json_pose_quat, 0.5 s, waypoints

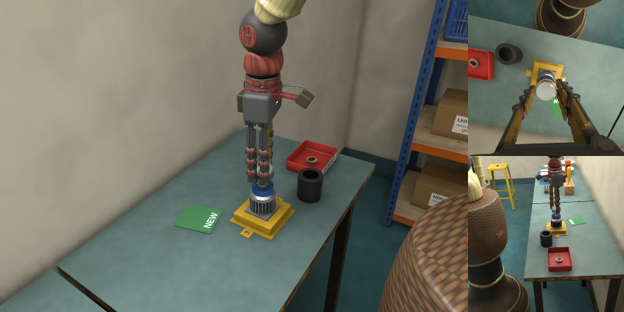R 474 144 139, 0 0 -100, -62 79 0, 48. Camera -47 497 567, 74 -41 -54, -50 -86 -4
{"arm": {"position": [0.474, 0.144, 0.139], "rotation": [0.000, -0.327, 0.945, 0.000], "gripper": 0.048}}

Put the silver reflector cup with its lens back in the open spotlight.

{"arm": {"position": [0.474, 0.144, 0.130], "gripper": 0.045}}
